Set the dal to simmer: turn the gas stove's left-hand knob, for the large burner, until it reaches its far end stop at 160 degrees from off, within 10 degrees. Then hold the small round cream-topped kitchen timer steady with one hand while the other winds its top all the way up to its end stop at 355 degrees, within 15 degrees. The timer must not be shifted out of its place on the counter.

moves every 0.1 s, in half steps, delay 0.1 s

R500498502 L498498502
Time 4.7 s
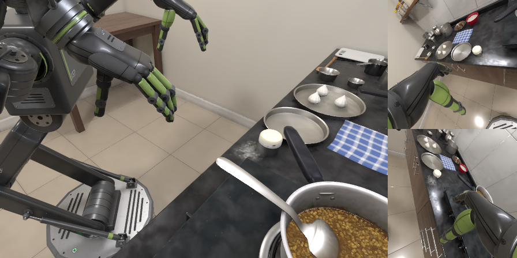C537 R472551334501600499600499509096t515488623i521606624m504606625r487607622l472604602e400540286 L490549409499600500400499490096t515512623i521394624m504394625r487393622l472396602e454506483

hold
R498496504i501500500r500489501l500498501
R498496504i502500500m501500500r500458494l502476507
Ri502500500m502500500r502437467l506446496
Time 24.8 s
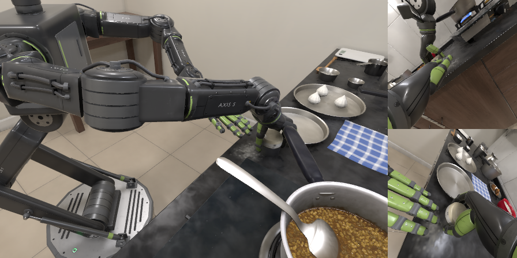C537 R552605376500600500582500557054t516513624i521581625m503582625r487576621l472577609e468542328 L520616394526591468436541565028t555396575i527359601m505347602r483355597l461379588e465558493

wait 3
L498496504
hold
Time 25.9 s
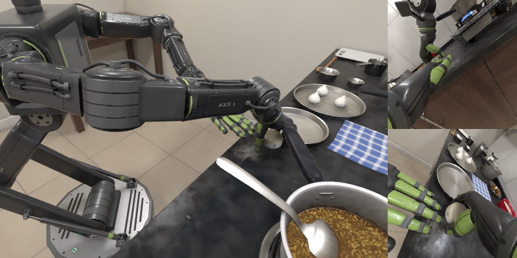C537 R552605377500600500582500557054t515513624i521581625m503582625r487576621l472577609e468542328 L525617392526591468436541566028t555396575i527359601m505347602r483355597l461379588e466557488

L520498522
L521498536m498500500
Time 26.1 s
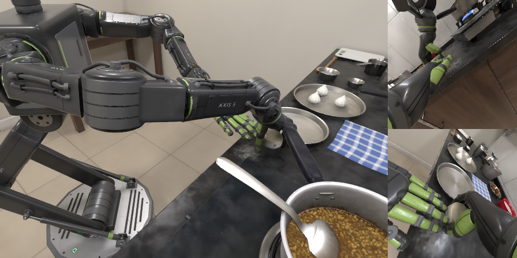C537 R552605377500600500582500557054t515513624i521581625m503582625r487576621l472577609e468542328 L527617394526591468437541566028t555396575i527359601m509347603r483355597l461379588e466556489

L527498536
L534500525
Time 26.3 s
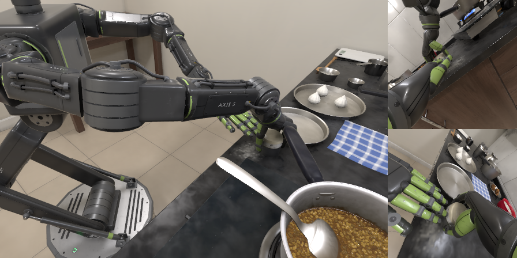C537 R553605377500600500582500557054t515513624i521581625m503582625r487576621l472577609e468542328 L530617398526591468437542566028t555396575i527359601m507348603r483355597l461379588e466555490

L537500515m495499499
L523498518
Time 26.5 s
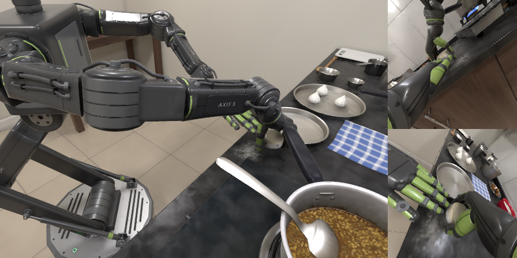C537 R553605376500600500582500557054t514513624i521581625m503582625r487576621l472577609e468542328 L534617400526591467437542565028t555396575i527359601m503347602r483355597l461379588e466554489

L500498526
L467498513m501500500
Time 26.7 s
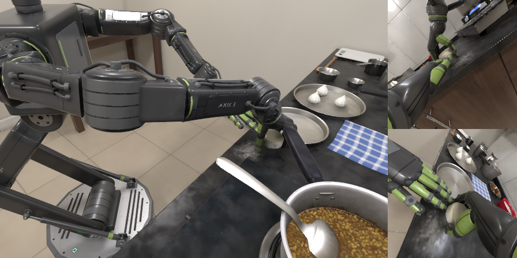C537 R553605376500600500582499557054t514513624i521581625m503582625r487576621l472577609e468542328 L533617402526591468436541565028t555396575i527359601m502346602r482355597l461379588e466553490

L437498487e492518529
L437498457m502500500e500522496
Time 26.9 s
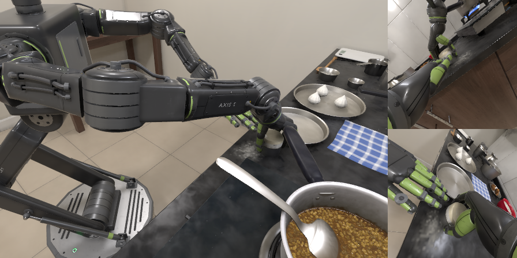C537 R553605376500600500582500557054t514513624i521581625m503582625r487576621l472577609e468542328 L526617400526591468436541565028t555396575i527359601m504347602r482355597l461379588e465555494

L457498436
L490500451
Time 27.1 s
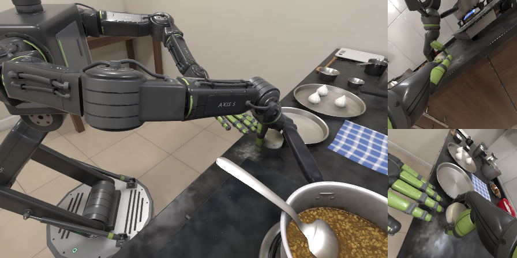C537 R553605376501600500582500557054t514513624i521581625m503582625r487576621l472577609e468542328 L523617394526591468436541565028t555396575i527359601m504347602r482355597l461379588e466558491

L522498482
L527498512
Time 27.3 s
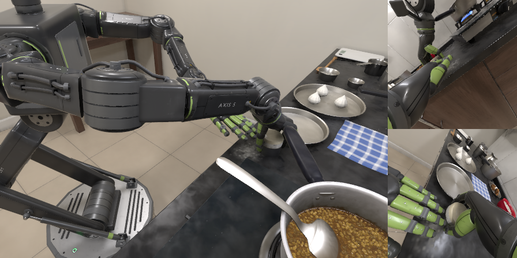C537 R553605376500600500582499557054t514513624i521581625m503582625r487576621l472577609e468542328 L526617391526591468436541565028t555396575i527359601m505347602r482355597l461379588e466557487

L518496530
Rt502532493m502488497 L519496536m498500500
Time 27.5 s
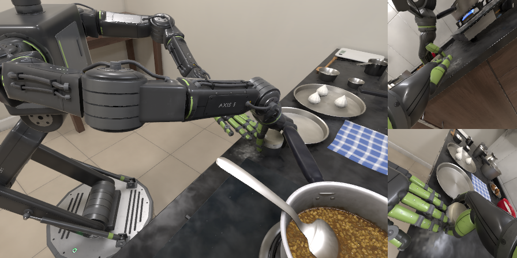C537 R553605376501600500582499557054t514513624i521581625m503582625r487576621l472577609e468542328 L527617395526591468437541566028t555396575i527359601m508347603r482355597l461379588e466556489

L527498534m496499499
L534500525
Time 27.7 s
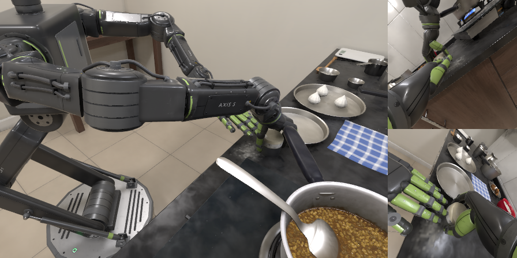C537 R553605376501600500582500557054t514513624i521581625m504582625r487576621l472577609e468542328 L531617398526591468437542565028t555396575i527359601m506348603r482355597l461379588e466555490

L535500515m496499498
L521498518
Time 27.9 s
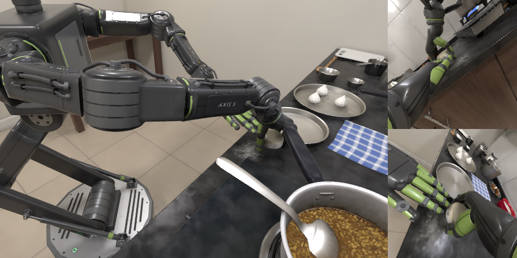C537 R553605376500600500582500557054t514513624i521581625m504582625r487576621l472577609e468542328 L534617399526591467437542565028t555396575i527359601m503347602r482355597l461379588e466554489

R494512501 L504498528m499499498
L498498526m501499500
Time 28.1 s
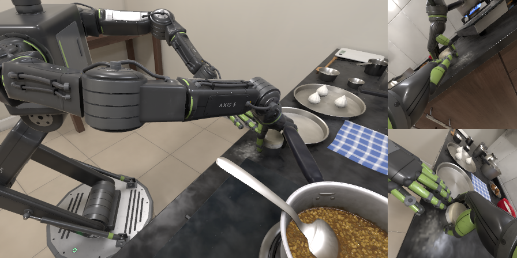C537 R553605376500600500582500557054t514513624i521581625m504582625r487576621l472577609e468542328 L534617403526591468436541565028t555396575i527359601m502346601r482355597l461379588e466553490

Lm502500501
hold
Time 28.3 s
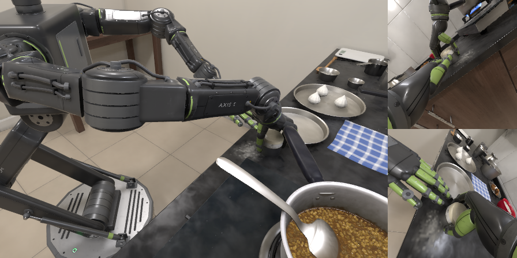C537 R553605376500600500582500557054t514513624i521581625m504582625r487576621l472577609e468542328 L534617403526591468436541565029t555396575i527359601m503346601r482355597l461379588e466552491

hold
L467498489
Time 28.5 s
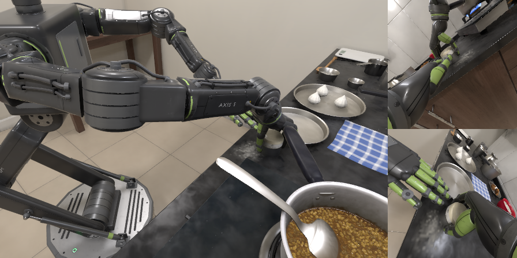C537 R553605376500600500582500557054t514513624i521581625m504582625r487576621l472577609e468542328 L534617403526591468436541565028t555396575i527359601m504347602r482355597l461379588e466552491

L436498473
L438498451
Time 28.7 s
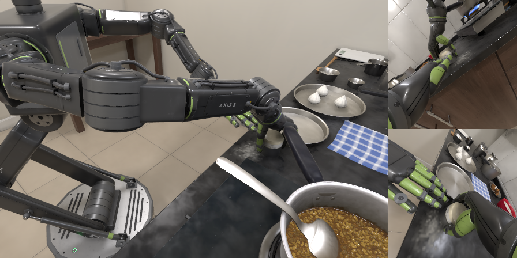C537 R553605376500600500582500557054t514513624i521581625m504582625r487576621l472577609e468542328 L526617399526591468436541565028t555396575i527359601m504347602r482355597l461379588e465556494

L461498439
Rt504532493i498481497m501488498r501497500 L494498453
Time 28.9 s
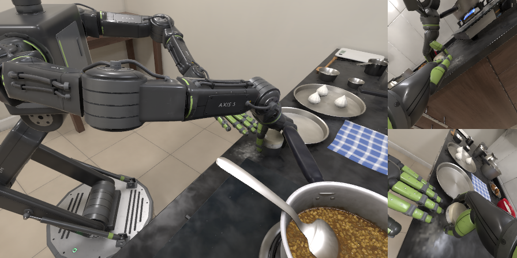C537 R553605376500600500582500557054t514513624i521581625m504582625r487576621l472577609e468542328 L523617392526591468436541565028t555396575i527359601m504347602r482355597l461379588e466559491

L521498484e509484467
L525498514
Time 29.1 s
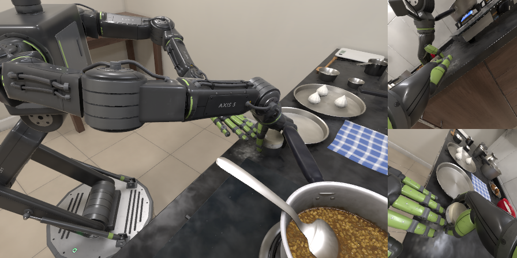C537 R553605376500600500582499557054t515513624i520581625m504582625r488576622l472577609e468542328 L525617391526591468436541565028t555396575i527359601m504347602r482355597l461379588e466557487

L517498534
R494514501 L521498538m497499499
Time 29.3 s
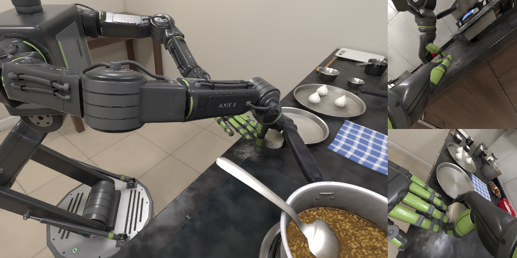C537 R553605376501600500582499557054t515513624i520581625m504582625r488576622l472577609e468542328 L527617394526591468437541566028t555396575i527359601m508347603r482355597l461379588e466556489

L527498532m496499499
L534498523m495499498
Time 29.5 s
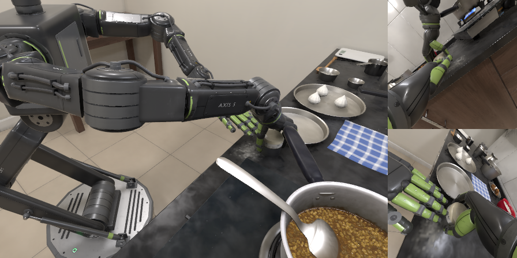C537 R553605376501600500582499557054t515513624i520581625m504583625r488577622l472577609e468542328 L531617398526591468437542566028t555396575i527359601m507348604r482355597l461379588e466555490

L535498515m495498498
L523500518m496498497
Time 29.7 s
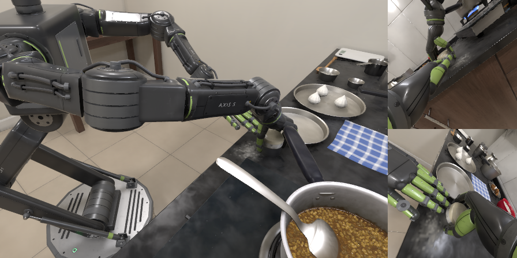C537 R553605376501600500582499557054t515513624i520581625m504582625r488576622l472577609e468542328 L535617400526591467437542565029t555396575i527359601m503346601r482355597l461379588e467554488

L498500526m499499499
L463498513m501501501
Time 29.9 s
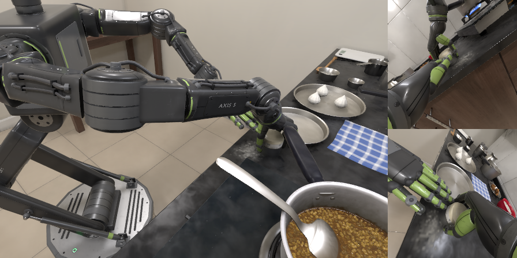C537 R553605376501600500582499557054t515513624i520581625m504582625r488576622l472577609e468542328 L533617402526591468436541565028t555396575i527359601m502348604r482355597l461379588e466553490

L437498483m502500500
L440498453m502500500
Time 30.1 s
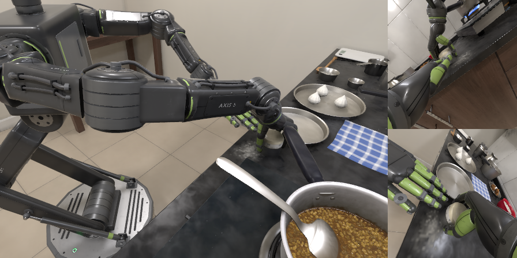C537 R553605376501600500582500557054t515513624i520581625m504582625r488576622l472577609e468542328 L526617399526591468436541565027t555396575i527359601m504349605r482355597l461379588e465556494

L459498438m501500500
L492498453
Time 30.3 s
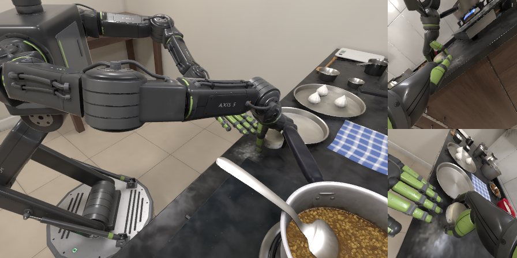C537 R553605376501600500582499557054t515513624i520581625m504582625r488576622l472577609e468542328 L523617393526591468436541565027t555396575i527359600m504350606r482355597l461379587e466559491

L521498484m500500499
R494514501 L527498514
